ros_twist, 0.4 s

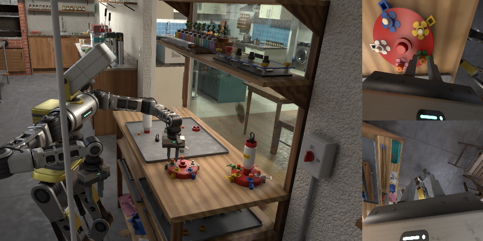R 297 -362 102, 0 0 -100, -50 -87 0, 37. L 515 83 63, -1 0 -100, -97 -24 1, 27. Base. Camera 736 -1314 796, -12 93 -35, 99 15 5

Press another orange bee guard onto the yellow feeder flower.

right_twist: {linear: {x: 0.000, y: 0.000, z: 0.000}, angular: {x: 0.00, y: 0.00, z: 0.00}}
right_gripper: {position: 0.037}
left_twist: {linear: {x: -0.072, y: 0.177, z: 0.099}, angular: {x: 0.04, y: -0.07, z: 0.47}}
left_gripper: {position: 0.030}
cmd_vel: {linear: {x: 0.000, y: 0.000}, angular: {z: 0.000}}
